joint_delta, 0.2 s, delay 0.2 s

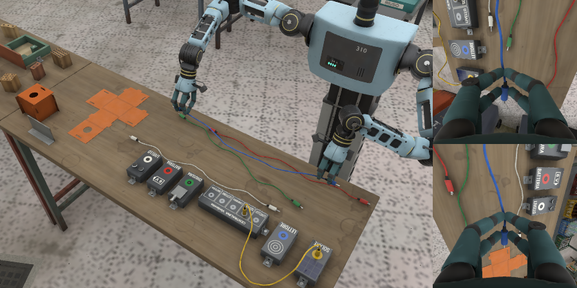R joints 31 98 -48 105 91 -52 12, 448 -486 160, 35 3 -94, 94 -3 35, 0, tips 19 -7 131, 19 6 132, -19 11 130, -19 -13 130. L joints 40 34 -51 123 39 -103 61, 446 111 159, 34 -3 -94, -94 0 -34, 0, tips 19 5 131, 19 -8 131, -19 -12 130, -19 12 130. Torso joints 802. Base. Camera 1349 308 1194, -57 -40 -72, -57 82 0

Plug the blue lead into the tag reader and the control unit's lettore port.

R523467549505483420530500t500517491i500474485m500479489r500521490 L532502531491539484483500t500484491i500525486m500520490r500479490 B500500500
